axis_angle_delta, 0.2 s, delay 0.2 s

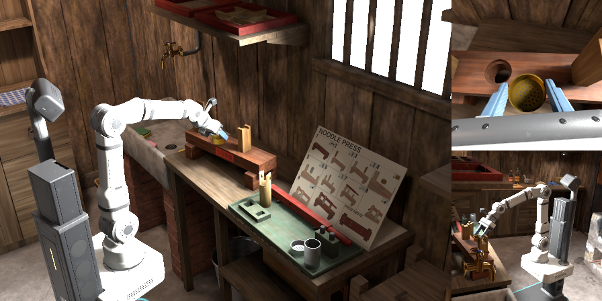R 597 -9 174, 66 3 -75, 5 -100 0, 58. Camera -791 -1380 1129, 64 61 -47, 67 -74 -5

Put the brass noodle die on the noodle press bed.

position: 4.9 6.0 -1.0; rotation: 0.07 -0.01 1.00 2.3; gripper: 4.4
